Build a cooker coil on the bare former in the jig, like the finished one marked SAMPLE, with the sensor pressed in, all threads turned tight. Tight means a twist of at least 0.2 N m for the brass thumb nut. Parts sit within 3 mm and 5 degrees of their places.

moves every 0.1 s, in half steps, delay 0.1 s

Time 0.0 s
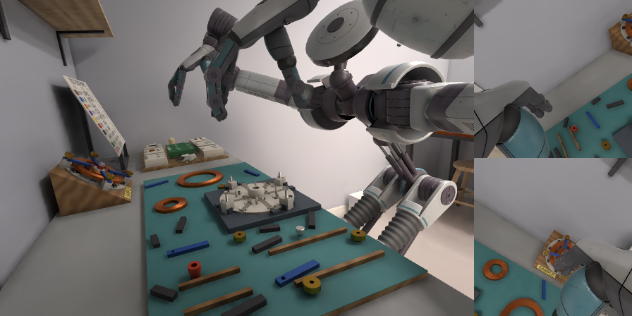C514 R471503474500600499404500471119t521486652i530630654m506630655e494483593 L513506359500600500595500530119t522514652i530370654m506370654e622518326

hold
B499502500
B496507501
B492513502
B488520502
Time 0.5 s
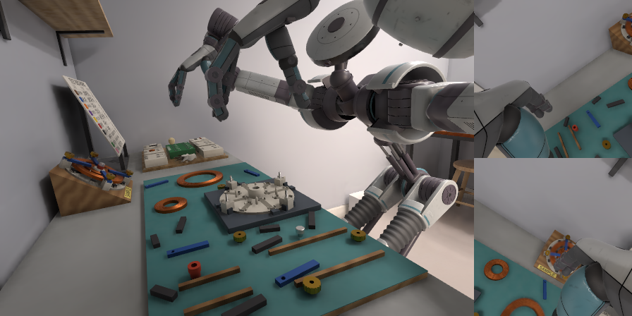C514 R473504472500600499404500471119t521486652i530630654m506630655e496483591 L514506357500600500595500530119t522514652i530370654m506370654e625518324

B485526503
B482530504
B480533504
B479535504
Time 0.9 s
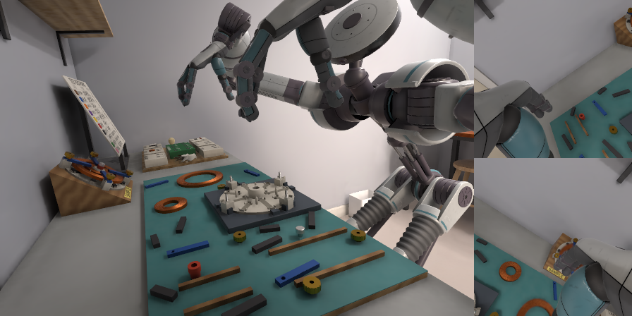C514 R484503461500600499405500470119t521486652i530630654m506630655e505483580 L527506346500600500595500531119t521514652i530370654m506370654e637518315

B479536504
B479535504
B481533504
B483530504
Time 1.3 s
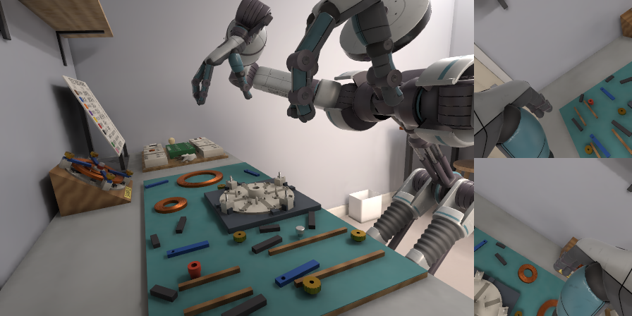C514 R498503447500600499405500469119t521486652i530630654m506630655e517483567 L542506333500600500595500532119t521514652i530370654m506370654e652518304

B485525503
B488519502
B492513502
B496507501
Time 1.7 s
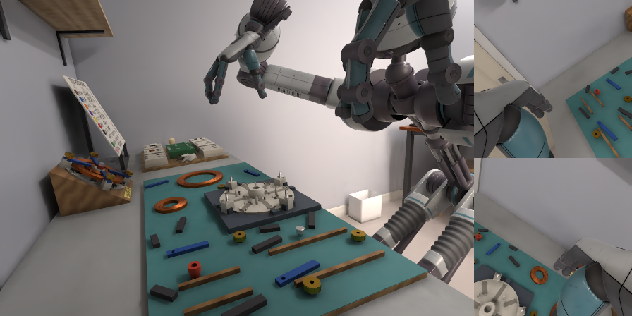C514 R506503439500600500405499468119t521486652i530630654m506630655e524482559 L551506326500600500594500533119t521514652i530370654m506370654e661518297

hold
hold
hold
hold
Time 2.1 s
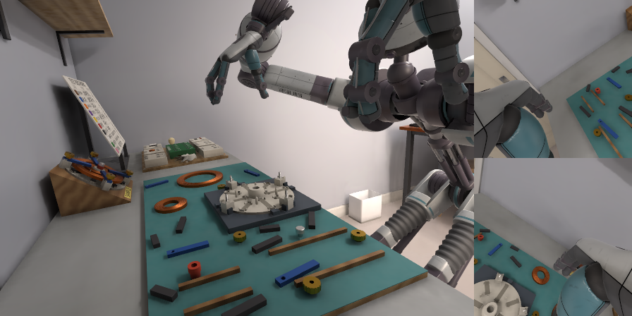C514 R505503439500600499405500468119t521486652i530630654m506630655e524483559 L550506326500600500594500533119t522514652i530370654m506370654e661518297

hold
hold
hold
hold
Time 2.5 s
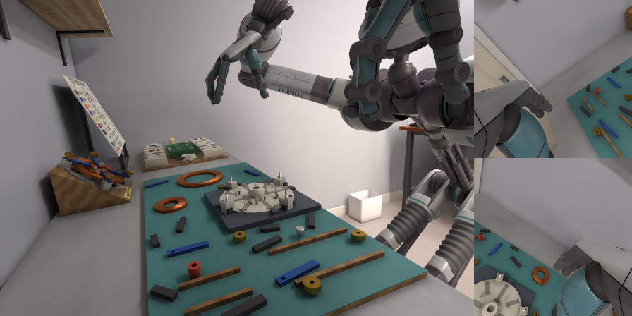C514 R506503439500600499405500468119t521486652i530630654m506630655e524483559 L551506326500600500594500533119t521514652i530370654m506370654e661518296

R500498500e495508497 L500498500
R502486500e484524487 L502486500e486506500
R502470500e475532474 L502470502e474504502
R502454500e477526469 L500456502e470492505
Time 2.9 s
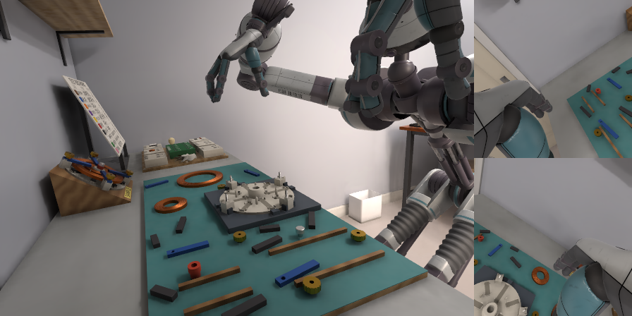C514 R506500439500600499405499468119t521486652i530630654m506630655e521486556 L551503326500600500594500533119t521514652i530370654m506370654e659518297

R500448500500500502500e480516465 L500446500498500500500e468482505
R500440500e484510462 L500438500e461480507
R502450500e488502467 L500448500e467480508
R500456498e491496471 L498456500e475478506
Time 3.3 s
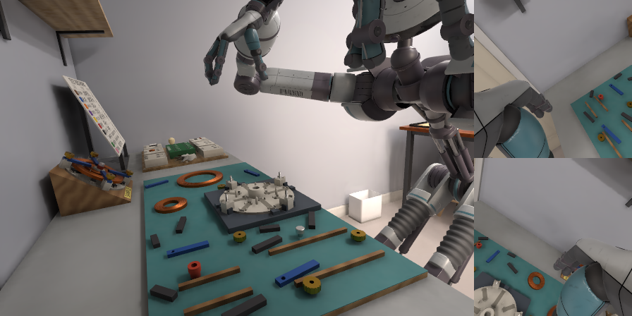C514 R506488439499600499405498468119t521486652i530630654m506630655e518488549 L551491326499600500594501533119t521514652i530370654m506370654e652515298

R498462498e493496473 L498460500e479476508
R498464498e493502471 L498462500e479478508
R498472500e493508471 L498472500e487484506
R500488498502500498500e493518473 Le483498507
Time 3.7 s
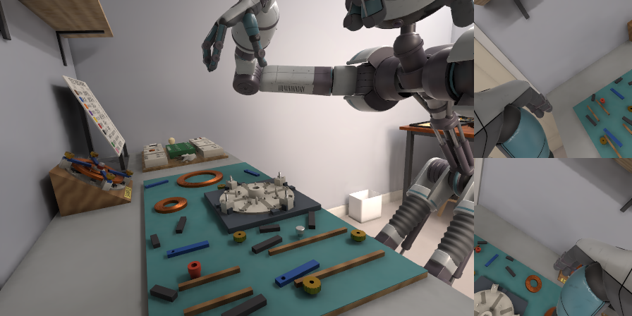C514 R506480439499600499405499468119t521486652i530630654m506630655e516489544 L551483326499600500594501533119t522514652i530370654m506370654e648510299

Re495518481
L498502498
hold
hold
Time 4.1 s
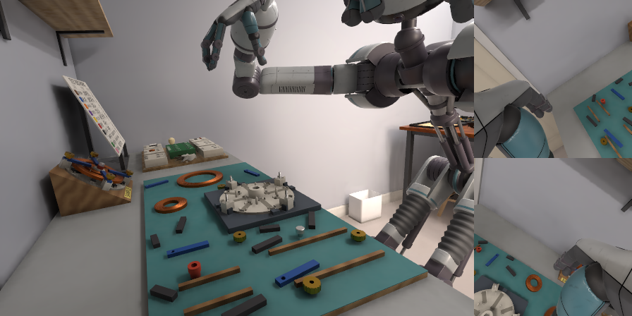C514 R506481439500600499405500468119t521486652i530630654m506630655e516491541 L550484325500600500594500533119t521514652i530370654m506370654e647511300

R500498502
Li499500500m500505500
L500500500502500500500i497500500m500529496
Li494500499m501561476
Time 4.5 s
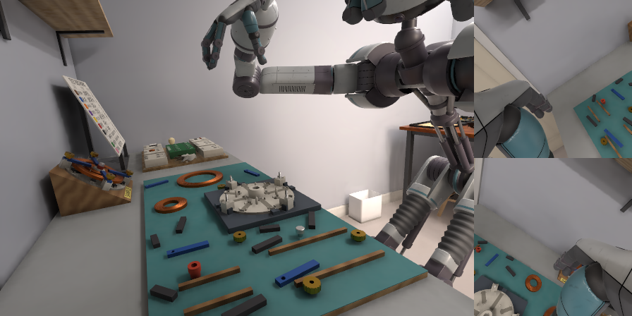C514 R506480439500600499405500468119t521486652i530630654m506630655e516491542 L551483326500600500594500533119t522514652i529370654m506379654e647511300

Li493500499m502563452
Lm502542448
Lm502517467
Lm501505488
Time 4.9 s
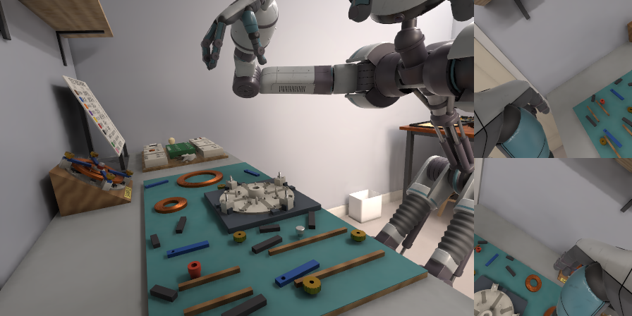C514 R506480439500600499405500468119t521486652i530630654m506630655e516491542 L551483326500600501594500533086t522514652i522371653m508444600e647511300

Lm500502493
hold
Lm500500496
Ri499500500m500495500
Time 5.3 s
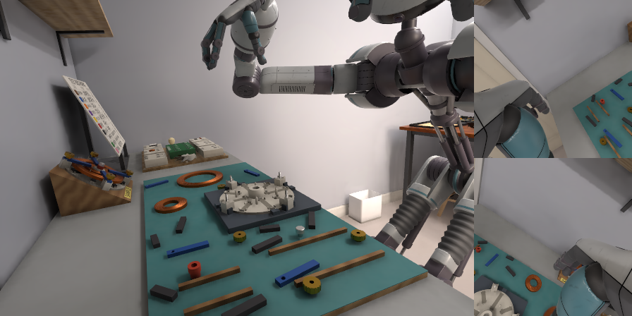C514 R506480439500600499405500468119t521486652i530630654m506630655e516491542 L551483326500600501594500533086t522514652i522370653m508446593e647511300

Ri496500500m500471496
Ri494500499m501438475
Ri493500499m502437452
Rm502459448
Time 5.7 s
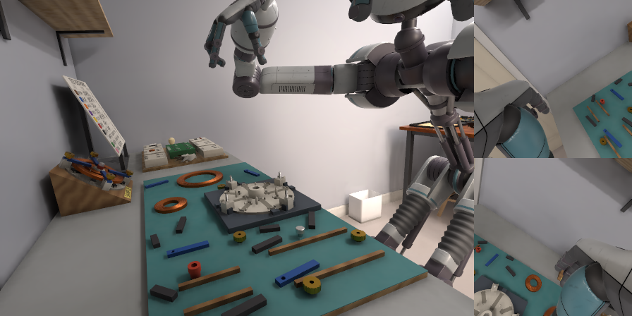C514 R506480439500600499405500468093t521486652i524629653m507570630e516491542 L551483326500600501594500533086t522514652i522370653m508445593e647511300

Rm502484468
hold
Rm501498493
hold
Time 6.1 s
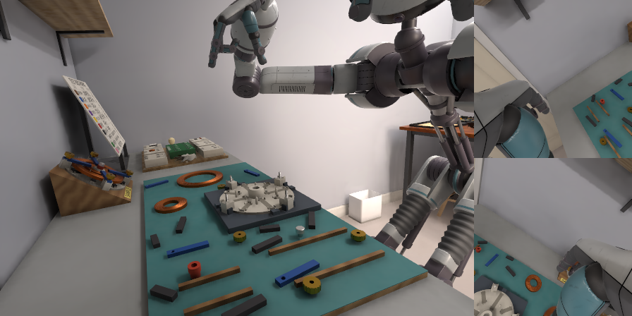C514 R506480439500600499405500468085t521486652i522630653m509555597e516491542 L551483326500600501594500533086t522514652i522370653m508445593e647511300

hold
hold
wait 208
R486502486t500503501i500489502e502482502 L480500501500494498500t500497501i500511502e490490500
R466502467500502500500t500507501i500486502e504462501 L454504504500486498500t500493501i500514502e476474502
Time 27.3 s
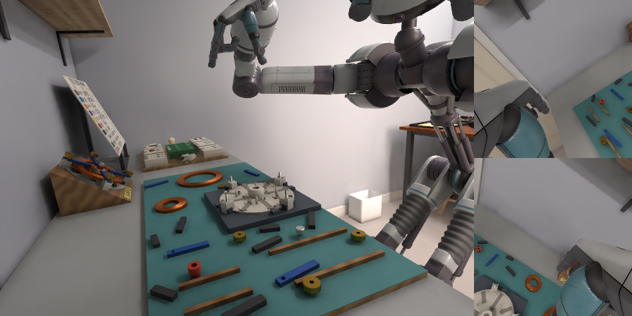C514 R505480439500600499405500468085t521486652i522629653m509555593e516490542 L550483326500600501594500533085t522514652i522371653m508445593e646510300

R440510445500504500500t500510501i500485501e508434497 L420516507502470498500t500490501i500515501e460462505
R419520426500508500500t500511500i500488500e510416488 L398530509504456499500t500489500i500512500e449452509
R407534418498510500500t500510500i500489500e505438467 L394550510504444499500t500490500i500511500e443454511
R407548416496512503500t500510500i500490496e495484444 L402564506504438499500t500490500i500511496e442452516
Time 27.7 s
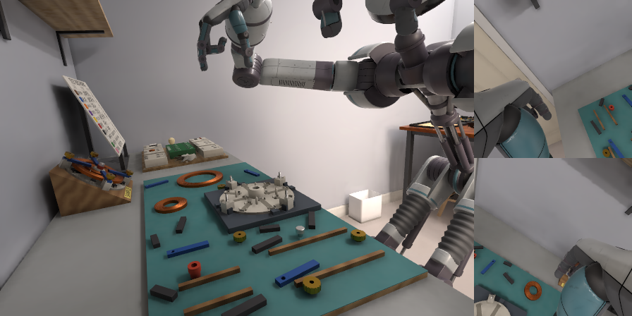C514 R492483427501600501404501472064t522498653i522610654m509555593e517476538 L534488327502600503583497555064t522502653i522390654m508445593e635501302

R414570419496512503500t500510500i501490490e489520437 L416580506504432499500t500490500i501511490e448460517
R419586426498514502500t500510499i502490485e487534435 L430590504504430501500t500490499i502510485e454462516
R431600439498514502500t500510494i502491485e489544445 L444598503504428501500t500490494i502509485e462466514
R442612447499514504500t502512486i502491491e490552453 L456602503504428501500t502488486i502508491e458470517
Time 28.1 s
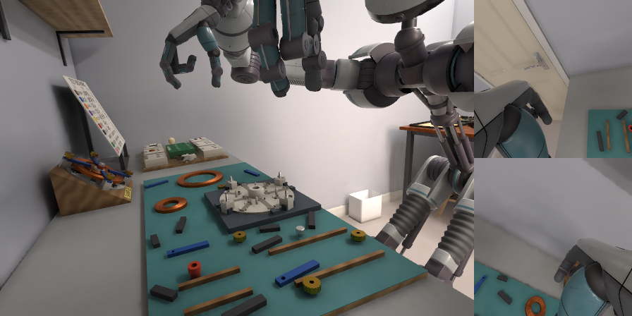C514 R475498411501600500402501481044t522511653i523595642m509555593e515481524 L517505329501600507548493588044t522489653i524405642m508445593e625493306

R454622457499514504500t502511482i501491496e492558465 L466604504505430503500t502489482i501509496e462472516
R464630465498514502500t501509486i501490499e493562471 L474608502505430503500t501491486i501509499e461476521
R472634476498514502500t501508493i501494500e495566483 L480612501505432503500t500492493i501510500e461478519
R481634481498512502500t500509498i501495500e497566482 L486614500502434502500t500491498i501505500e459480521
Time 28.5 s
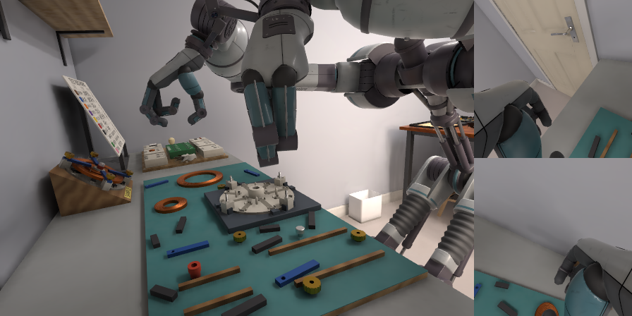C514 R466523403501600500400501490024t524525634i525584635m509555593e513493517 L510527330495599511498489599024t524476634i525416635m508445593e617488310

R486634488500510502500t500508499e499584484 L490618502502440502500t500492499i500505500e463482520
R490622491498508502500t500506500e500576490 L492610501503448504500t500494500i500502500e467482520
R497602496t500502500 L498592498502464502500t500494500i500502500e476500512
R500564498500504502500t500502500 L500560500500478502500t500501499i500503499e487514506
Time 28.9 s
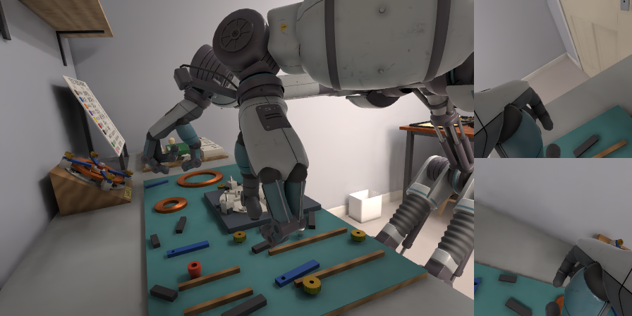C514 R463550401500600500400500497014t524534634i526581635m509555593e513508515 L508551330489599509459487590012t524466634i526422636m508446593e610486313

R502528500t500502500 L502528500500490502500t501495497i502509496m500500497e496512501
Rt500501499i500497499m500500499 Lt500500499i500500499m500501500
Ri499500500m499500500 L502500500t500497501i499497501m500500501
Rt500501500 Lt500501501i499497502m500500501
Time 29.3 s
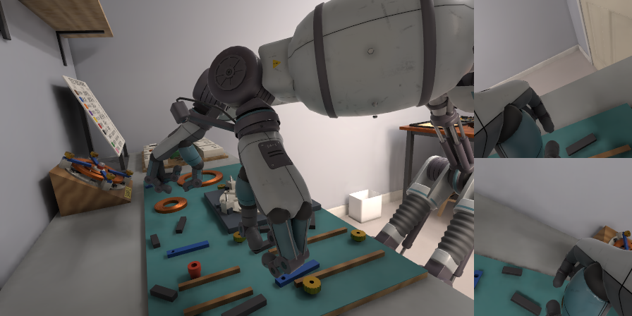C514 R463555400500600500400500499011t524535633i526579635m509555593e513509515 L508556329487599509454486587007t524463632i527426634m508446592e609487313

R500504498i500501500 Li500498501
R500518490 Lt500499500i500501500
R501534482 Lt500498500i500499500
R502556473
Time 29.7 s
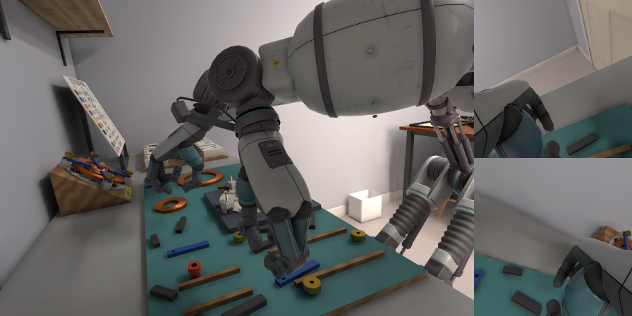C514 R463558399500600500400500498011t524536633i526580635m508555593e514511513 L508556330487599509454487588008t524463633i526423635m508446592e609487314

R501570469
R502570477
R500556490e505526491
R500540498e504518499
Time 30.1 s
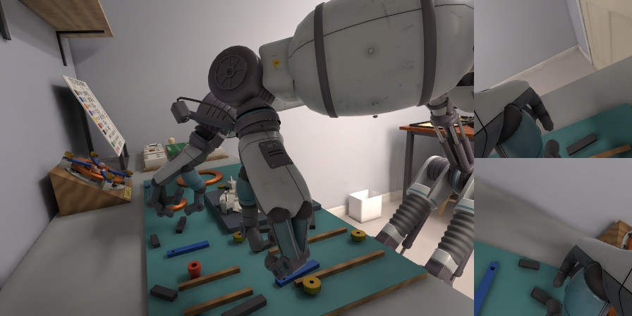C514 R463571394500600501400500499011t524536633i526580635m508555593e515518508 L508557329487599509454487588007t524462633i526422635m508446592e609487313

R500526500498500500500e502510500
R500512500
hold
hold
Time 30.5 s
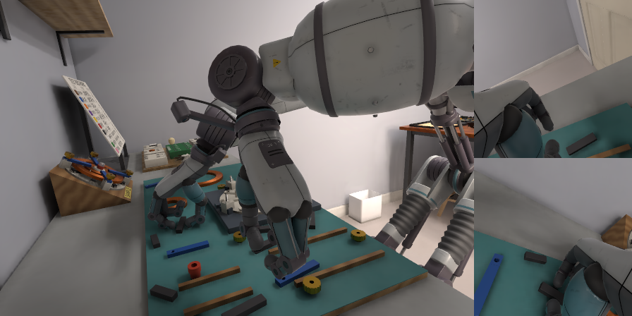C514 R463575394500600500400500499011t524536633i526580635m508555593e515519508 L508557330487599509454487588007t524462633i526422635m508446592e609487314

hold
R500504500i500501501
R500506500
hold
Ri499501501
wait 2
R498502502t500503500i500498501
R498500502t500505500i500496501
R498500502i500496501
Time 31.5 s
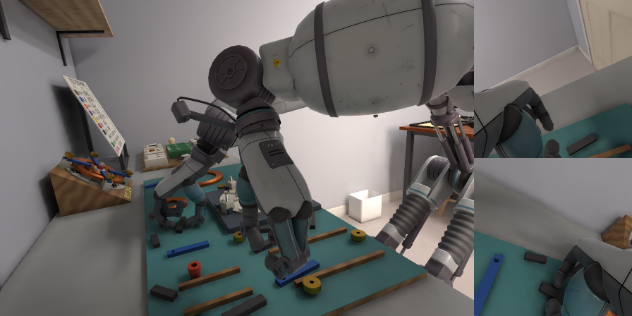C514 R463575394500600500400500499008t524538633i526578635m508555593e515520509 L508557329487599509454486588007t524462633i526422635m508446592e609487314

Rt500503500i501495500
Rt500502500i501495500
Rt500503500i501495500
Rt500498500i500498500
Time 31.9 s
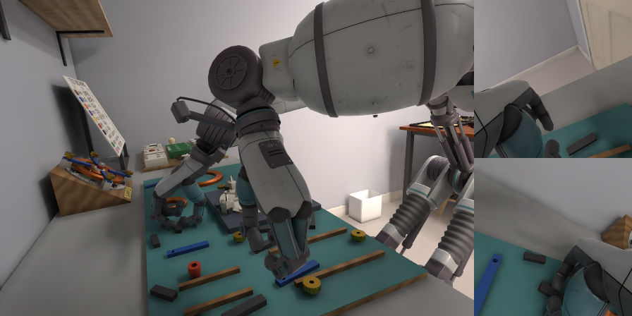C514 R463575394500600500400500499002t524541634i527573636m508555593e515520509 L508556330487599509454487588007t524462633i526422635m508446592e609487314

Rt500501499i500498499m501500499
Rt500503497i500496497m501499496
R500498500t501507497i501494497
R500478500500498500500t501506497m500500496
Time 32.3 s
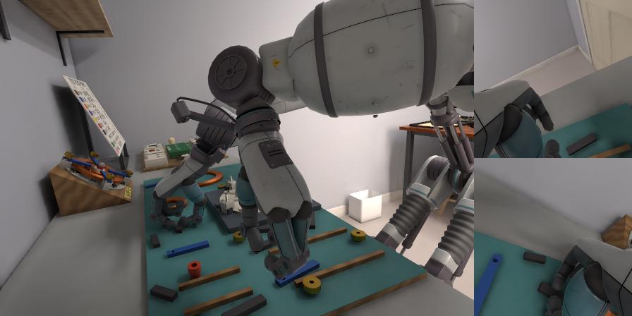C514 R463576394500600500400500499001t524542632i527572635m509554590e515520509 L508557330487599509454486588007t524462633i526422635m508446592e609487314

R506452501t501506498i501494498m500500496
R531424505500494500500m500500496e493462519
R563412512500488500500t501506498m500500496e492460528
R599430520500484500500t501507498i501494497m500500496e495472541
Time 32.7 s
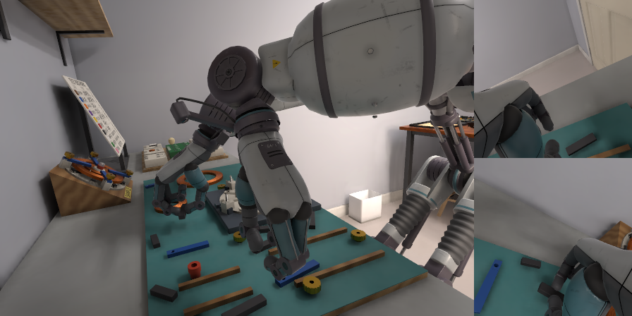C514 R469562395499600500400499494000t524542633i527572635m509554585e514514512 L508557329488599509454486588007t524462633i526422635m508446592e609487314

R624460524502480498500e497486545
R636486526502478498500m500500496e499498543
R636496526502480498500e500502535
R630502523502484498500e500506524
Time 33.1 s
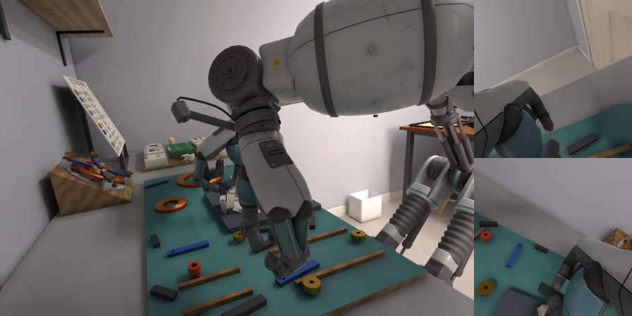C514 R496557400499600499402499480000t524542633i527572635m509554581e514512522 L508557330487599509454486588007t524462633i526422635m508446592e609487314

R615502521502486498500i501493497m500501498e501506516
R584500514e501504504
R550502510501496496500
R521502503
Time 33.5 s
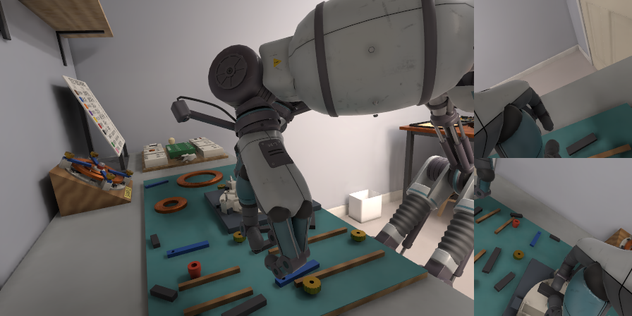C514 R514557403499600499404499473001t524542633i527572635m509555579e514513524 L508556330487599509454486588007t524462633i526422635m508446592e609487314

R506502501502498498500
hold
hold
R500520502502498500500
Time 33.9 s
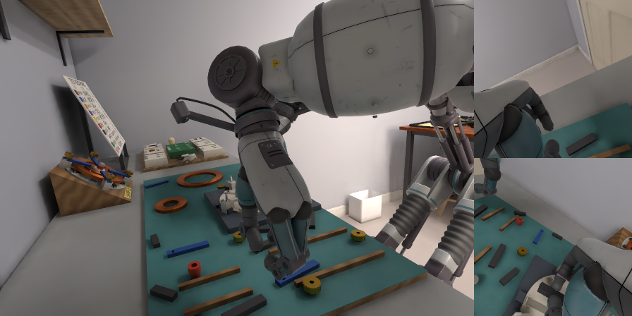C514 R515557403500600500404500472001t524542633i527572635m509555579e514513524 L508557330487599509454487588007t524462633i526422635m508446592e609487314

R500542502
R501558504502496500500
R498556502e504524510
R500542500e503514504
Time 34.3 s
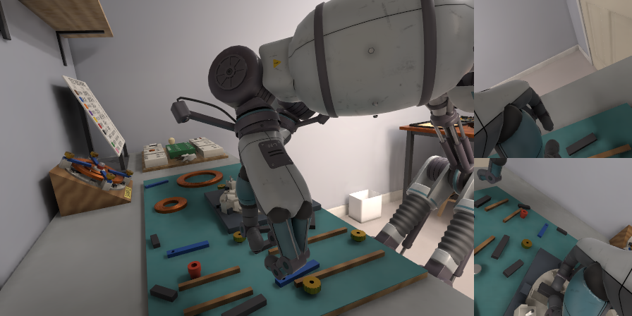C514 R515567404500600501405500470001t524542633i527572635m509555579e515519525 L508557330487599509454487588007t524462633i526422635m508446592e609487313

R500524500
R502510500
hold
hold
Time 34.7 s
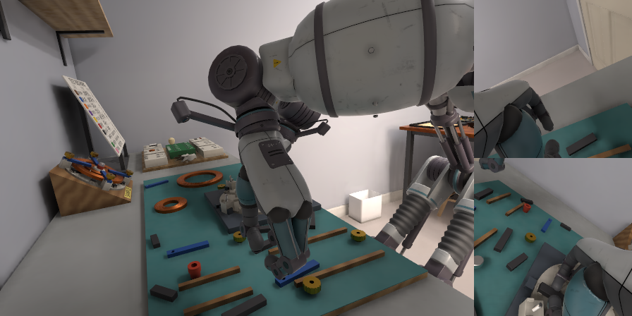C514 R515570404500600501405500470001t524542633i527572635m509555579e515520525 L508556330487599509454486588007t524462633i526422635m508446592e609487314

R500502500t500503499i500496498
Rt499500500i500499500
Rt500499500i500501500
hold
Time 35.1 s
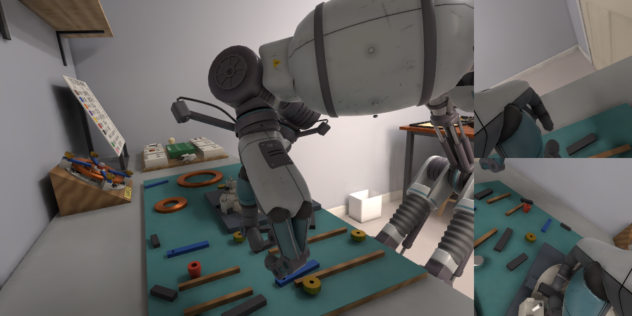C514 R515570404500600501405500470002t524541633i527572635m509555579e515520525 L508556330487599509454486588007t524462633i526422635m508446592e609487314

Rt501499500i500502500
hold
Rt500495500i499506500m500500501
Rt500493500i499509500m500499507
Rt500495500i499510500m500500507
Rt500499500i499507500m500500507
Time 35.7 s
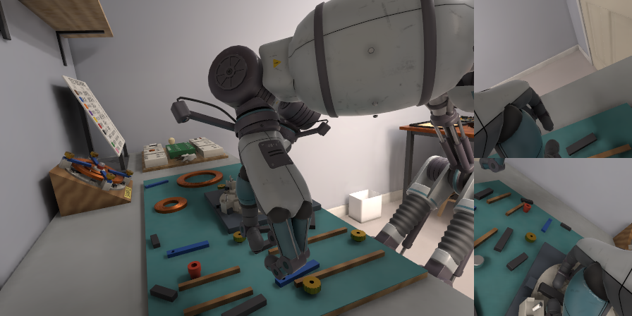C514 R515570404500600501405500470012t524535633i526580635m509555584e515520525 L508556330487599509454486588007t524462633i526422635m508446592e609487314

Ri499504501m500500507
Rm500499506
R500492500t500501500m500500505
R500476500i500500501
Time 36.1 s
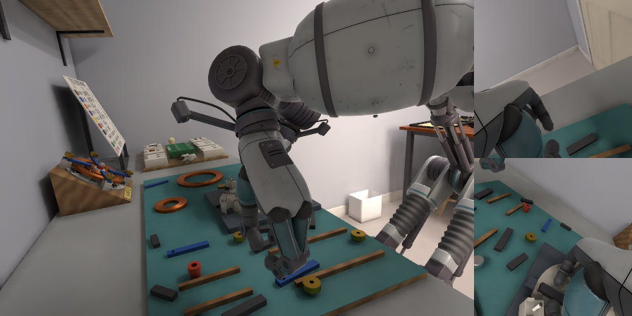C514 R515570404500600501405500470013t524536633i525584635m509554592e515520525 L508556330487599509454486588007t524462633i526422635m508446592e609487314

R508454497500506500500i500498500
R523434490500518500500i500497500e495468458
R545436480500534500500i501497500e494448426
R570456468500550500500i500498500e496424393
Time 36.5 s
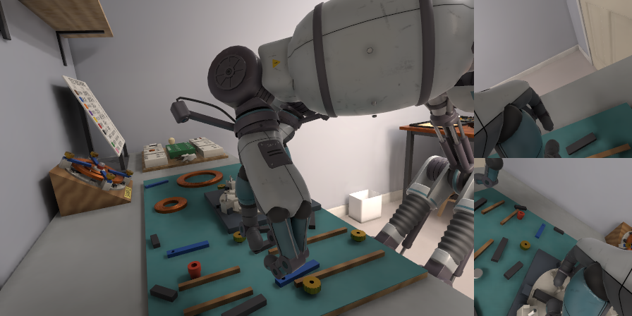C514 R519558402500600500402500483011t524536633i526581636m509555593e514513518 L508556330487599508454487588007t524462633i526422635m508446592e609487314

R583480462502558502500e503418374
R583492460502556502500e514424368
R572498468502546500500e518438391
R555500477502530500500e517446422
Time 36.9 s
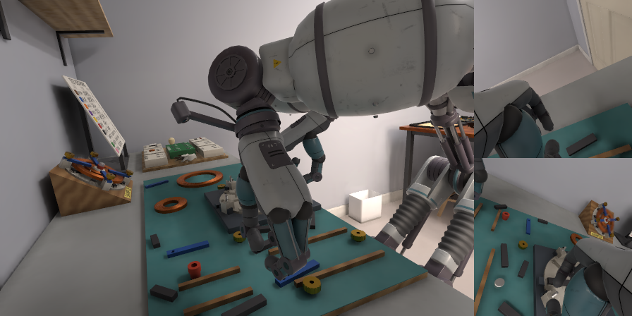C514 R536556394500600499402500520011t524536633i526580635m509555593e515499494 L508557329488599509454486588007t524462633i526422635m508446592e609487314

R532500487502516500500e513460453
R515500493e508480474
hold
hold
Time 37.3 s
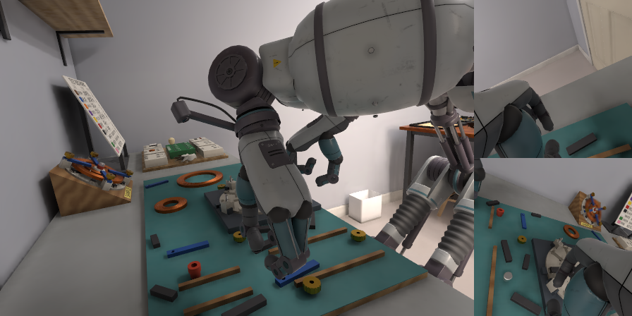C514 R540556393500600500404500527011t524536633i526580635m509555593e517494487 L508557330487599509454487588007t524462633i526422635m508446592e609488314

hold
R499516492e503484493
R497534482e507470483
R493556471e513466467
